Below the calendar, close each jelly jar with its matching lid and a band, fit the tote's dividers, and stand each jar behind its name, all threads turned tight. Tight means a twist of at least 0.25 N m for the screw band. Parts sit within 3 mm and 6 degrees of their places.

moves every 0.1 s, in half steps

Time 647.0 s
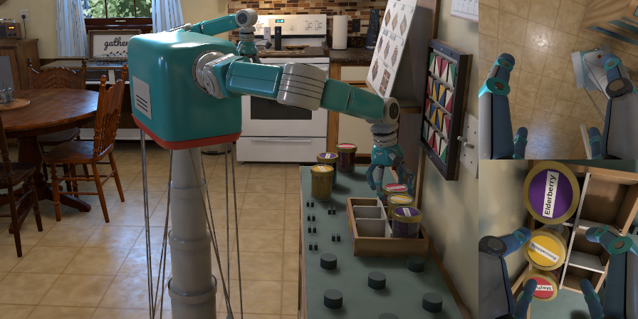C519 R597640579519598499427515567090t500449623i551500623m500551623r449500623e533564536 L508597780501600500583499444126t500573623i573500623m500427623r427500623e443563808

R464496624500488504500
R466496624500490504500
R470498624500490504500
R474498626500488502500
R478498626500488502500
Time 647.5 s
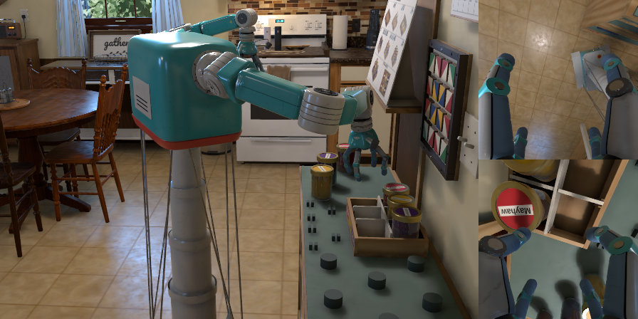C519 R589640613516599500420513558090t500448623i551500623m500552623r449500623e547581549 L508597780501600500583499444126t500573623i573500623m500427623r427500623e443563808

R484496628500490502500
R488496630500490502500
R494498628500490502500
R500498628500490504500
R504496628502488504500
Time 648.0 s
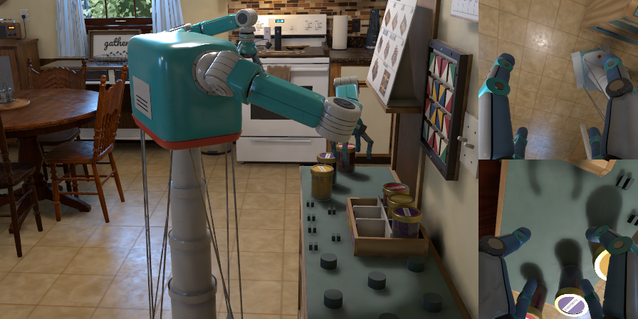C519 R586640649513599501414511550090t500448623i551500623m500552623r449500623e561592578 L508597780501600500583499444126t500573623i573500623m500427623r427500623e443563808

R510496628502488502500
R514498628502490502500
R516498626502490502500
R518498622500490500500
R516500614502490500500
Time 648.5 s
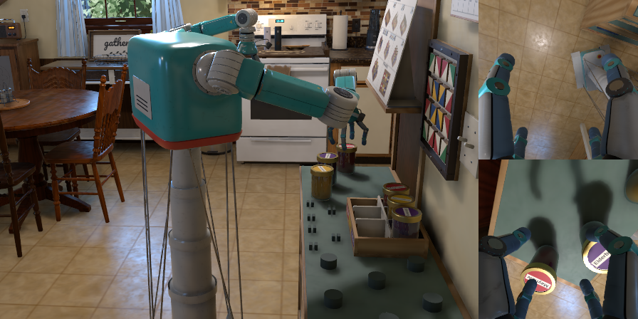C519 R590640684510599503409508541090t500448623i551500623m500552623r449500623e565591613 L508597780501600500583499444126t500573623i573500623m500427623r427500623e443563808

R514502596502492500500
R512504574502494500500
R508506552502496500500
R504506532502496500500
R502502514
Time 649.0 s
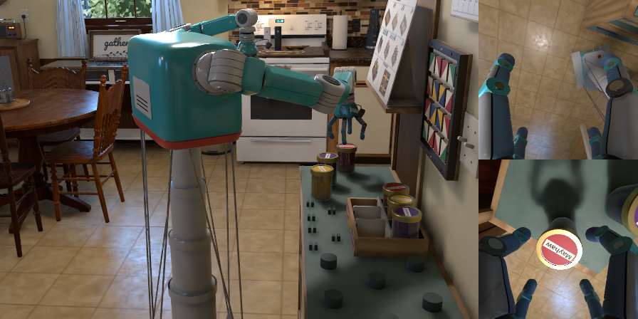C519 R593642703509600504407507536090t500448623i551500623m500552623r449500623e560588634 L508597780501600500583499444126t500573623i573500623m500427623r427500623e443563808

hold
hold
hold
R498512500
R496528500t500504500i496500500m500496500r504500500
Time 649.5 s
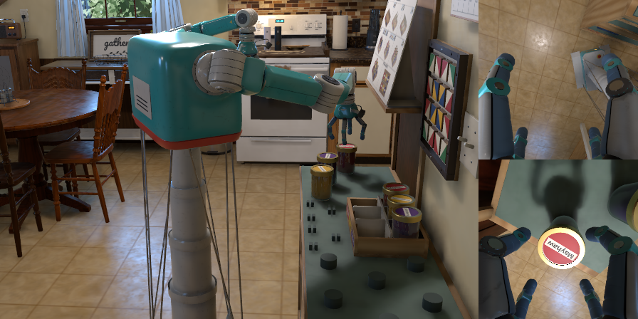C519 R593644703509599505407507535090t500448623i551500623m500552623r449500623e560588634 L508597780501600500583499444126t500573623i573500623m500427623r427500623e443563808

R496534498t500506500i493500500m500493500r507500500
R498532498t500503500i497500500m500496500r503500500
R498526500t500504500i493500500m500493500r507500500
R498516500t500499500i501500500m500501500r499500500
hold
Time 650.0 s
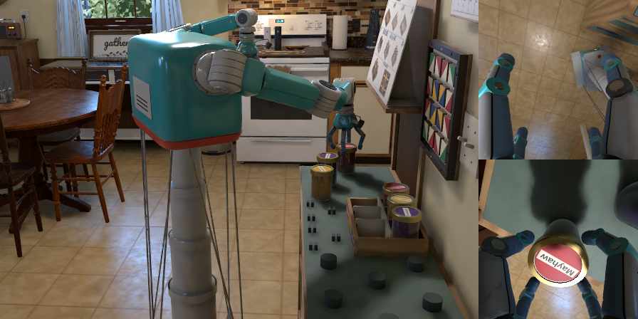C519 R593652703509599505407507535078t500454623i545500623m500545623r455500623e558592635 L508597780501600500583499444126t500573623i573500623m500427623r427500623e443563808

hold
Rt500505500i495500500m500495500r505500500
hold
R498498500
Rt500505500i495500500m500495500r505500500
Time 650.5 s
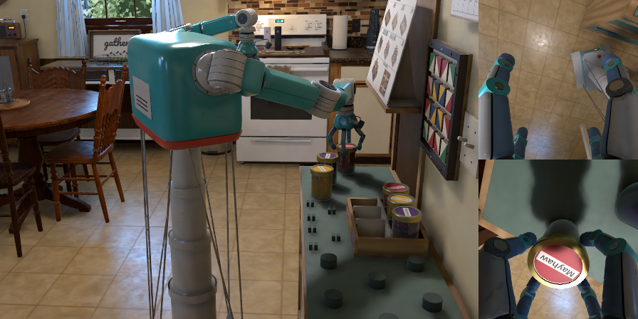C519 R593652703509599505407507535072t500457623i543500623m500542623r458500623e558592635 L508597780501600500583499444126t500573623i573500623m500427623r427500623e443563808

Rt500505500i500500501m500495500r505500500
Rt500500501r501500500
Rt500505499i492500499m500493499r507500499
Rt500515497i477500495m500480496r520500496
Rt500524493i466500489m500469490r532500490
Rt500525493i465500488m500467488r534500488
hold
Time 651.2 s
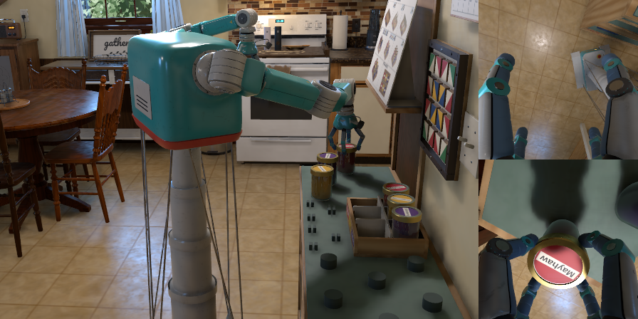C519 R593652703509599505407507535066t500460623i541500623m500539623r461500623e558592635 L508597780501600500583499444126t500573623i573500623m500427623r427500623e443563808

hold
R498480496
R494462492
R492440486
R486424478
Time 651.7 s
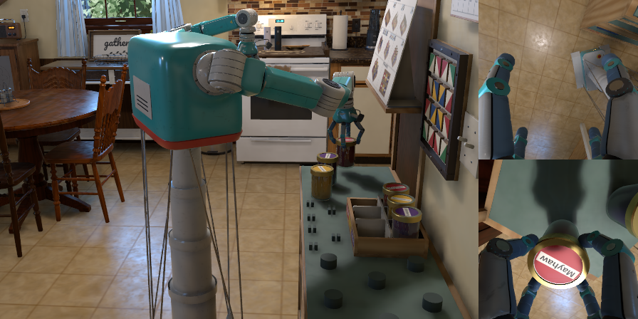C519 R592644701509599505407507535066t500460623i540500623m500539623r461500623e560590632 L508597780500600499583499444126t500573623i573500623m500427623r427500623e443563808

R482410468500502500500
R476404456498504500500
R468408442498506500500
R462420430500508500500
R458442416500510500500e520474416
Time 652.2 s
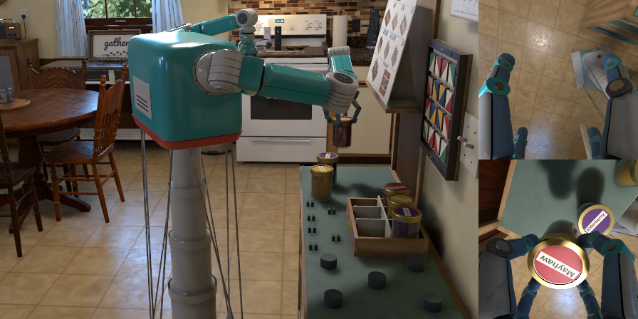C519 R584622687510599504409507541066t500460623i540500623m500539623r461500623e567583616 L508597780500600499583499444126t500573623i573500623m500427623r427500623e443563808

R456464408498512502500e516466404
R454488400498514504500e506480400
R456504396500514502500e496496398
R464510392500516502500
R472510390498516502500
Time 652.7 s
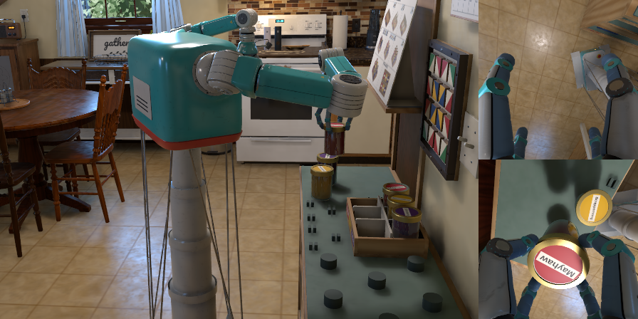C519 R574621659509600503415506553066t500460623i540500623m500539623r461500623e568580589 L508597780500600499583499444126t500573623i573500623m500427623r427500623e443563808

R486506388498516502500
R496506388500516502500
R508502390500516502500
R518500390500516502500
R530498392500516502500
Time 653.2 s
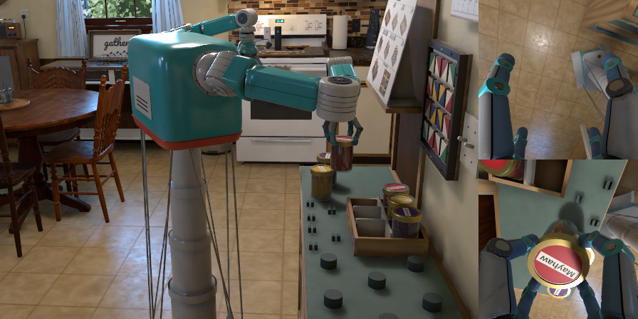C519 R576624628508600502424505565066t500460623i540500623m500539623r461500623e556575560 L508597780500600499583499444126t500573623i573500623m500427623r427500623e443563808

R536498396498516502500
R536504400498516500500
R534512406500514500500
R528522422500514500500
R520530444500514500500
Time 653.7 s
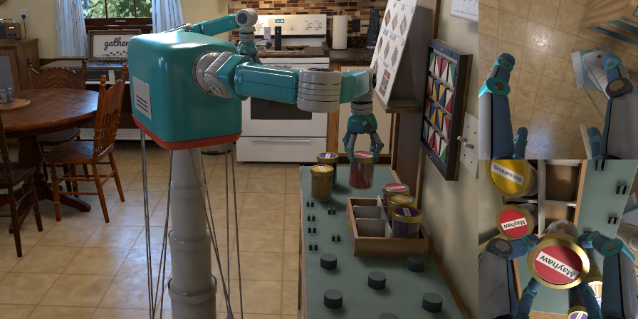C519 R585628604507600500434505575066t500460623i540500623m500539623r461500623e543566544 L508597780501600500583499444126t500573623i573500623m500427623r427500623e443563808

R512530468500510500500
R504524484500506500500
R500512496
R498500500498502500500
R498494500
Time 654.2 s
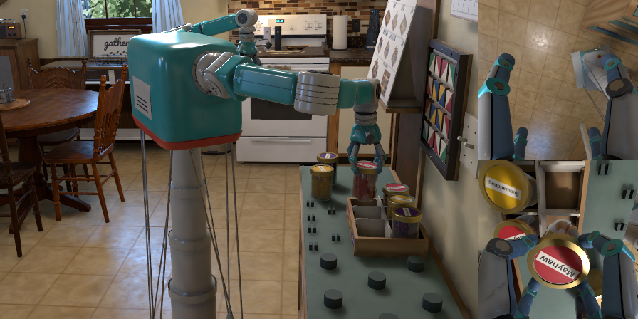C519 R587634601507600499437505578066t500460623i540500623m500539623r461500623e542568542 L508597780501600500583499444126t500573623i573500623m500427623r427500623e443563808

R498494500500500500500
hold
R500502500500500498500
R504510500500500496500
R502522500
R500532500
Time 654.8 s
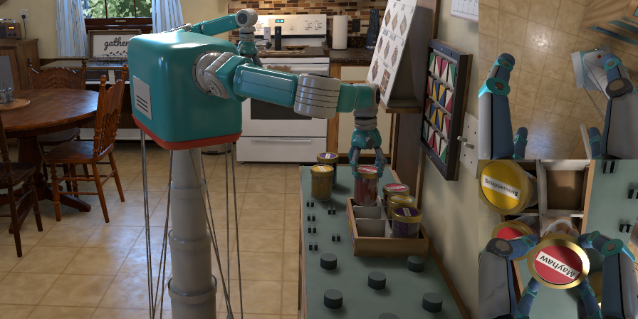C519 R587638601509600499437506577066t500460623i540500623m500539623r461500623e542569543 L508597780501600500583499444126t500573623i573500623m500427623r427500623e443563808

R500540500
R500542500
R498538500
R498528500
R498518500
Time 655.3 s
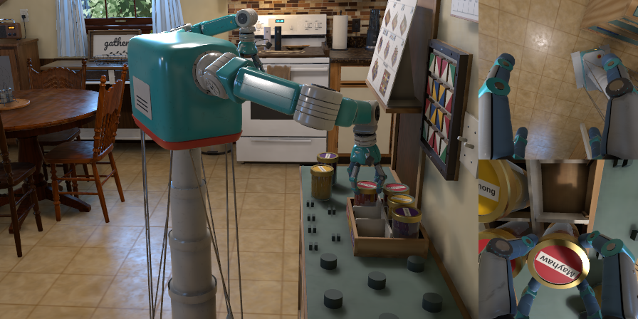C519 R588649601508600499437506577066t500460623i540500623m500539623r461500623e543576544 L508597780501600500583499444126t500573623i573500623m500427623r427500623e443563808

R498510500
hold
hold
hold
R500496500
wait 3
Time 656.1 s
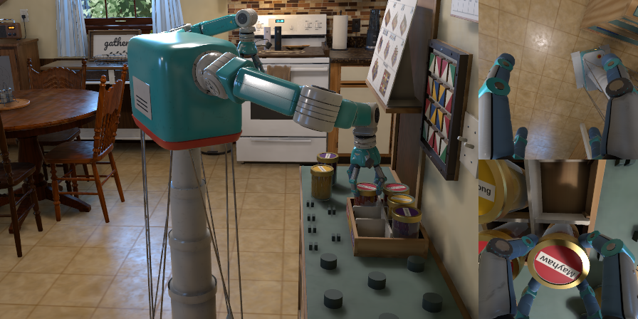C519 R588650601509600499437506577066t500460623i540500623m500539623r461500623e543577544 L508597780501600500583499444126t500573623i573500623m500427623r427500623e443563808

R498494500
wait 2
Ri466499487m501467488r532499488
Rt500522493i468499488m501469489r531499489
R500498500t500511498i483500497m501484497r516500497
Rt500499500i500500501m500500501r500500501
Rt500498500i502500500m500502500r499500500
Rt500497500i502500500m500503500r497500500
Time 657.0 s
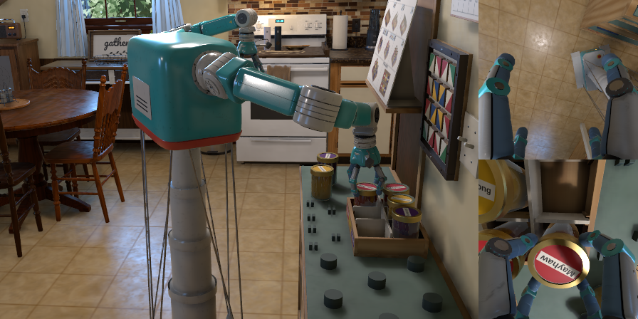C519 R588650601509600499437506577070t500458623i543500624m500541623r459500623e543577544 L507597780501600500583499444126t500573623i573500623m500427623r427500623e443563808

Rt500497500i503500500m500503500r497500500
Rt500494500i506500500m500507500r493500500
Rt500495500i506500499
Ri504500499r495500500
Ri501500500
hold
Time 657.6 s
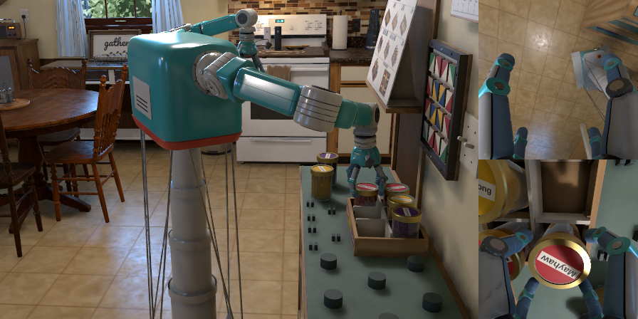C519 R588650601509600499437506577083t500452623i549500623m500548623r452500623e543577544 L508597780501600500583499444126t500573623i573500623m500427623r427500623e443563808

R498490498
R496478498
R496466502500496500500
R494462506500488502500i501500500m500501500r499500500
R486468520500482504500t500497500i503500500m500503500r496500500
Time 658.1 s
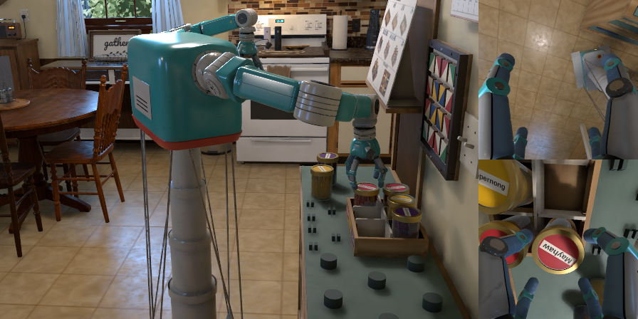C519 R587643602508600500433505574084t500451623i549500623m500549623r452500623e543574544 L508597780501600500583499444126t500573623i573500623m500427623r427500623e443563808

R478476538498478504500
R466484560498474504500r497500500
R458492576498474504500
R450496588500474504500m500501500
R446498596500474504500
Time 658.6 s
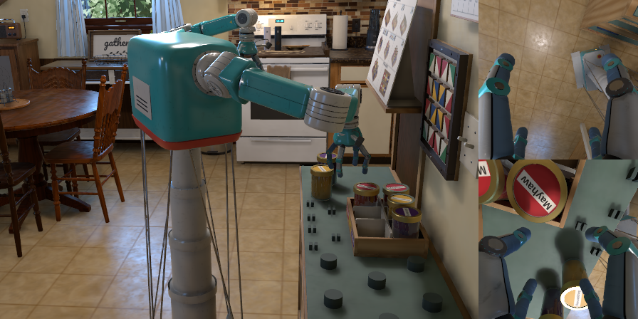C519 R576641621504600500417503555089t500449623i551500623m500551623r449500623e549579551 L508597780501600500583499444126t500573623i573500623m500427623r427500623e443563808

R446498596498474504500
R448498590500476504500
R456500578500480504500
R464502564500484504500
R472506546500488502500
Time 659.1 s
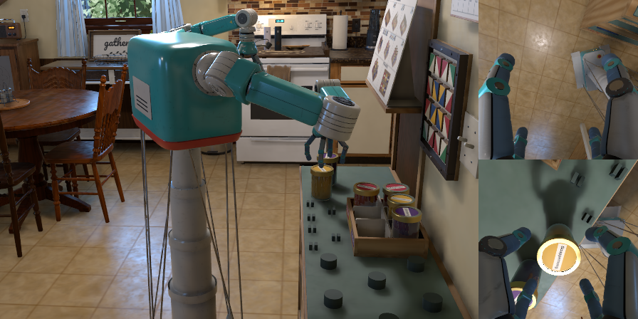C519 R564642643500600500408501538089t500449623i551500623m500551623r448500623e559589570 L508597780501600500583499444126t500573623i573500623m500427623r427500623e443563808

R482510528500492502500
R490508514
R496502504502498500500
R498500500
hold
hold
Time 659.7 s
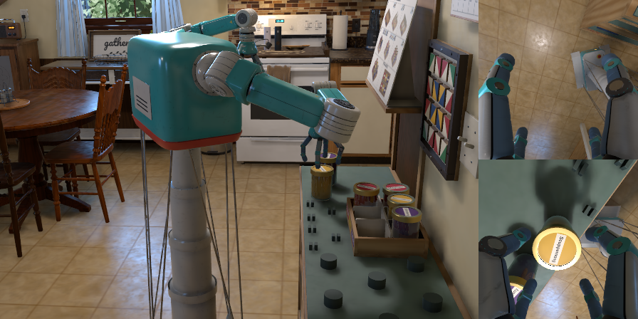C519 R562644646500600500407500535089t500449623i551500623m500551623r448500623e560592574 L508597780501600500583499444126t500573623i573500623m500427623r427500623e443563808

R500504500
R502516498t500501500m500499500r501500500
R502526498t500503500i497500500m500497500r504500500
R500528500t500510500i486500499m500486499r514500499
R500524500t500503500i496500500m500496500r504500500
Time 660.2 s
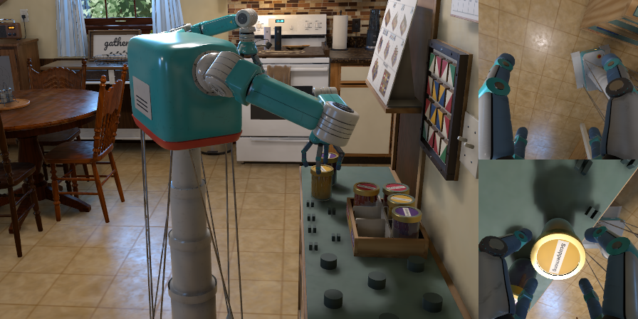C519 R563649646500600500407500535083t500452623i548500623m500548623r452500623e559594574 L508597780501600500583499444126t500573623i573500623m500427623r427500623e443563808

R498516500t500510500i486500499m500485499r514500499
R498508498t500497500i504500500m500504500r495500500
Rm500505500r495500500
Ri507500500m500508500r492500500
Rt500501500i499500500m500500501r501500500
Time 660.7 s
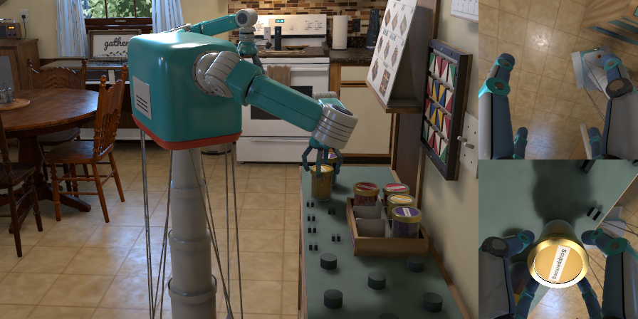C519 R563652646500600500406500535080t500453623i546500623m500546623r453500623e558596573 L508597780501600500583499444126t500573623i573500623m500427623r427500623e443563808

Rt500505500i495500500m500495500r505500500
Ri495500500m500495500r505500500
Rt500505500i495500500m500495500r505500500
Rt500505500i495500500m500495500r505500500
Rt500505500i495500500m500495500r505500500
Rt500501500i498500500m500498500r502500500
Rt500511498i484500497m500484497r515500497
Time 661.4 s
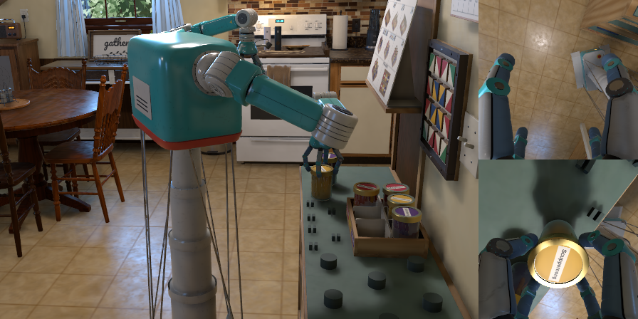C519 R563652646500600500407500536069t500459623i541500623m500541623r459500623e558596573 L508597780501600500583499444126t500573623i573500623m500427623r427500623e443563808

Rt500520495i472500492m500472492r528500492
Rt500525492i465500487m500465487r535500487
Rr534500488
hold
hold
R500482494
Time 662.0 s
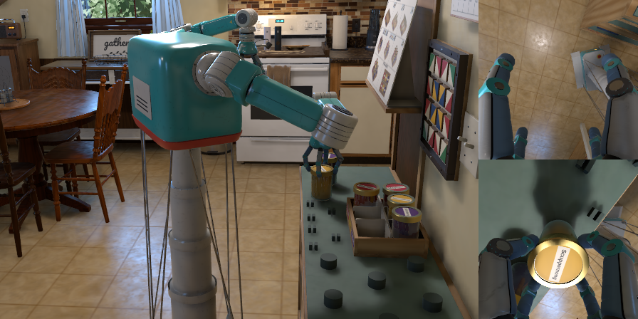C519 R563652646500600500407500536066t500460623i540500623m500540623r460500623e558596573 L508597780501600500583499444126t500573623i573500623m500427623r427500623e443563808

R502466486
R508448472500502500500
R510434456500504500500
R514422442500506500500
R516416432500506500500e484428440
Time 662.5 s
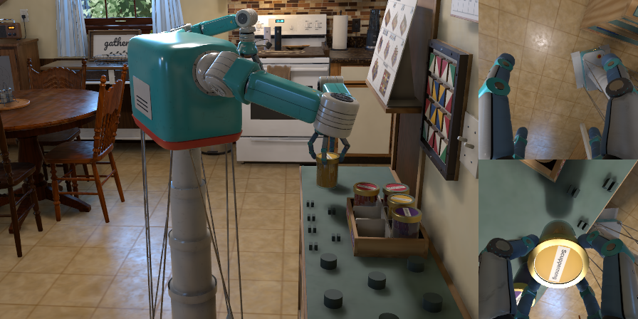C519 R566636635500600500408499539066t500460623i540500623m500540623r460500623e557586564 L508597780500600500583499444126t500573623i573500623m500427623r427500623e443563808

R518414424498508500500e474424432
R518420420500510500500e464422436
R520434412500514500500
R522448406500516500500
R522466398500520500500
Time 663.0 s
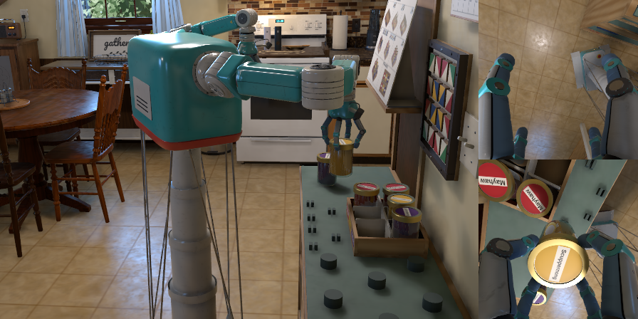C519 R572619611500600501413500550066t500460623i540500623m500540623r460500623e545565546 L508597780500600500583499444126t500573623i573500623m500427623r427500623e443563808

R522482392500524500500
R524496392500524500500
R524504396498524500500
R524516410498524500500
R526528430500522500500
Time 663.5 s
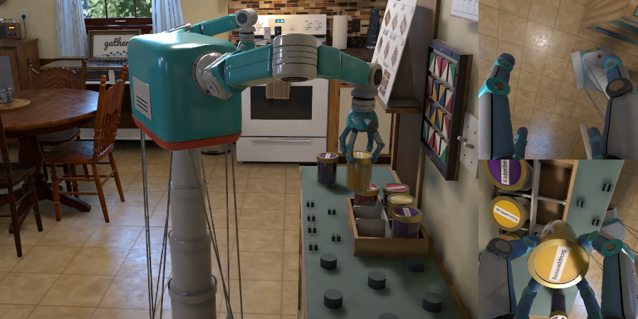C519 R579622584500600500427500568066t500460623i540500623m500540623r460500623e529547536 L508597780501600500583499444126t500573623i573500623m500427623r427500623e443563808

R526542456500520500500
R524548480500520500500
R518542498500514500500
R512528504498510500500
R504510504
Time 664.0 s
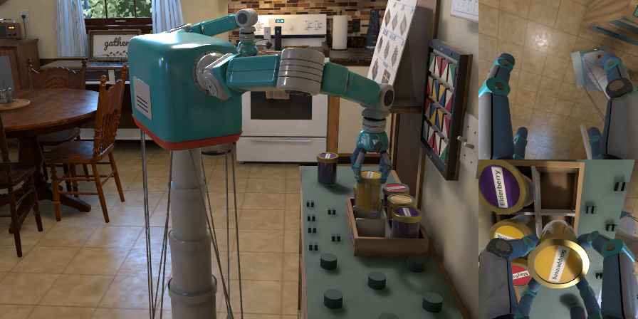C519 R585633580499600500437500577066t500460623i540500623m500540623r460500623e532555536 L508597780501600500583499444126t500573623i573500623m500427623r427500623e443563808

hold
R498494500500500498500
hold
hold
R500504500
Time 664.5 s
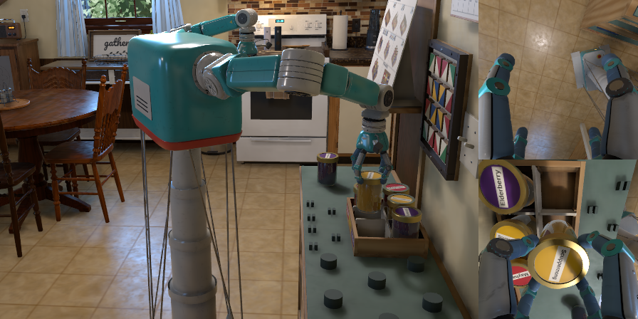C519 R585633580500600500437500578066t500460623i540500623m500540623r460500623e532555536 L508597780501600500583499444126t500573623i573500623m500427623r427500623e443563808

R502514500
R502524498
R500532500
R498540500
R498542500502500500500
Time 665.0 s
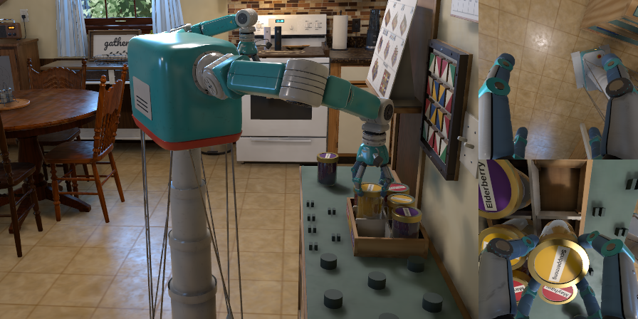C519 R585643580500600500437500578066t500460623i540500623m500540623r460500623e534561537 L508597780501600500583499444126t500573623i573500623m500427623r427500623e443563808

R498536500
R498528500
R500518500
R498510500
hold
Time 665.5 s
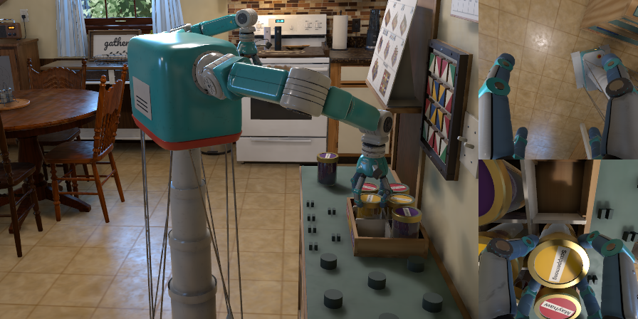C519 R585650580500600500437500577066t500461623i540500623m500540623r460500623e535566537 L508597780501600500583499444126t500573623i573500623m500427623r427500623e443563808

hold
hold
R500496500
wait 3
R498498500t500514497i479500495m500478495r521500495
Rt500502500i496500500m500496500r504500500
Rt500499500i501500500m500501500r499500500
Rt500498500i502500500m500502500r498500500
Rt500497500i503500500m500503500r497500500
Rt500494500i505500500m500506500r494500500
Rt500494500i506500500m500506500r494500500
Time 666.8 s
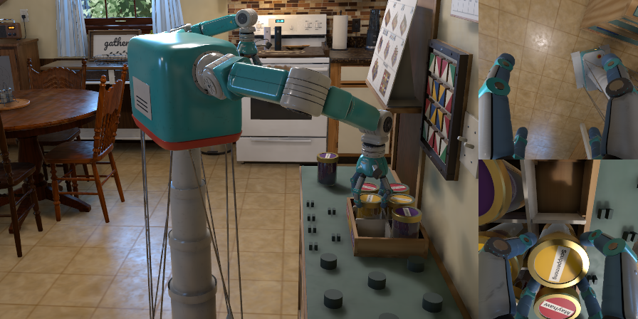C519 R585650580500600500437499577074t500456623i544500623m500544623r456500623e535566537 L508597780501600500583499444126t500573623i573500623m500427623r427500623e443563808

R500498498
hold
Ri501500500
R498492500
R498480502
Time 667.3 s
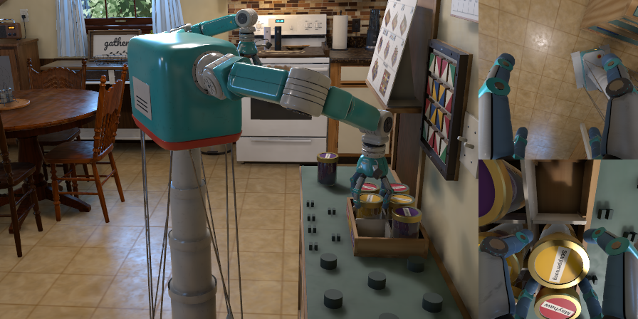C519 R585649580500600500437499577083t500452623i548500623m500548623r452500623e535566537 L508597780501600500583499444126t500573623i573500623m500427623r427500623e443563808

R498466508500496500500
R498456524500490500500
R496454548500484500500t500497500i503500500m500504500r496500500
R490462578500476500500
R486474602500472500500i503500500m500503500
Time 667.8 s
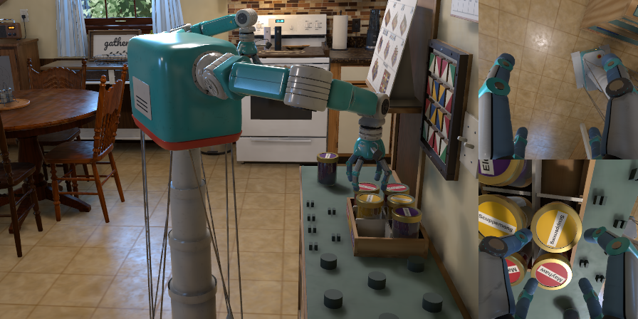C519 R584640591500600500428499569087t500450623i550500623m500550623r450500623e538565539 L508597780501600500583499444126t500573623i573500623m500427623r427500623e443563808

R482488618500472500500
R480498626500470500500
R480502626500470500500
R480502626500472500500
R478502626500472500500
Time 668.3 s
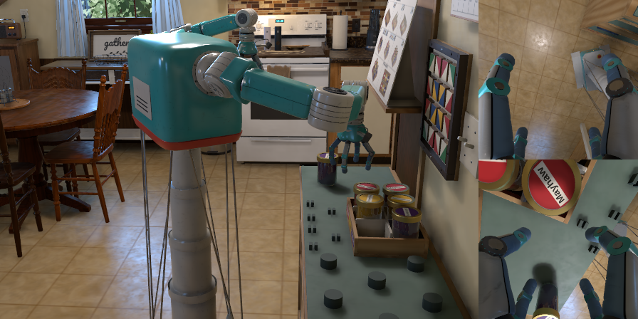C519 R579639625499600500412500547089t500449623i551500623m500551623r448500623e553582557 L508597780501600500583499444126t500573623i573500623m500427623r427500623e443563808

R478502628500470500500
R478504628500470500500
R480504626502472498500
R480504620502474498500
R482506608500476500500
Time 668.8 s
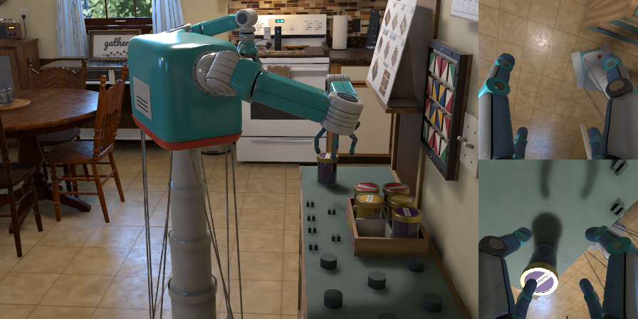C519 R574641659500600500402500522089t500449623i551500623m500551623r448500623e564591587 L508597780501600500583499444126t500573623i573500623m500427623r427500623e443563808

R486506592500480500500
R490508574502486500500
R494508550
R498506528500498500500
R498502512500498498500
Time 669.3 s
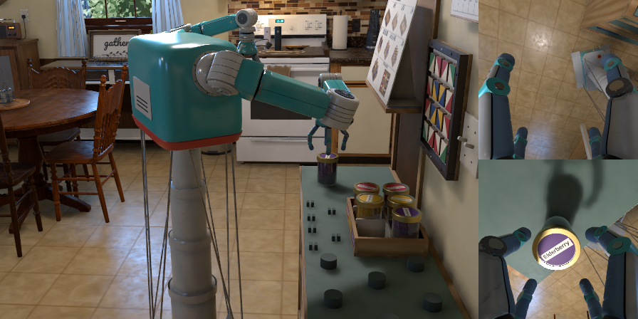C519 R572643677499600500401499511089t500449623i551500623m500551623r448500623e565592605 L508597780501600500583499444126t500573623i573500623m500427623r427500623e443563808

hold
hold
hold
R500510498
R502522496t500503500i497500500m500496500r504500500
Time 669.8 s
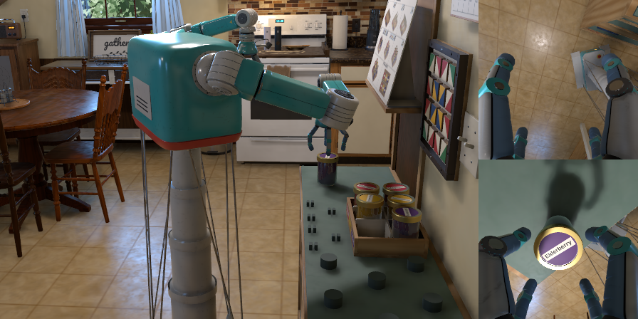C519 R572645677500600500401500510089t500449623i551500623m500551623r448500623e565593605 L508597780501600500583499444126t500573623i573500623m500427623r427500623e443563808

R500528496t500506500i494500500m500494500r507500500
R500526498t500503500i497500500m500498500r503500500
R498520500t500505500i493500500m500494500r507500500
R498512500t500499500i501500500m500501500r499500500
R500504498i501500500r499500500
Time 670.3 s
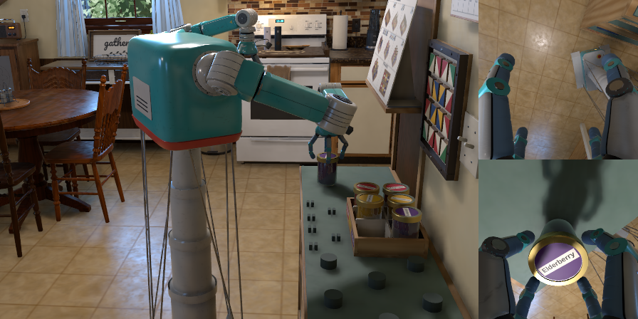C519 R572651677500600500400500510078t500454623i545500623m500546623r455500623e564596605 L508597780501600500583499444126t500573623i573500623m500427623r427500623e443563808

R500500498m500502500
hold
Rt500505500i495500500m500495500r505500500
Ri495500500
Rt500505500
